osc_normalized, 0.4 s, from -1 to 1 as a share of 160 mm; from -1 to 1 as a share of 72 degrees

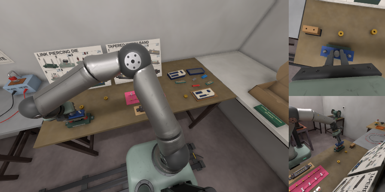R 348 474 106, 42 12 -90, 28 -96 0, 19. Base. Camera 6 133 585, 60 -14 -79, -23 -97 0

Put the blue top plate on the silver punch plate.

[0.000, 0.002, -0.018, 0.002, 0.000, 0.000, 0.39, 0.000, 0.000, 0.000]
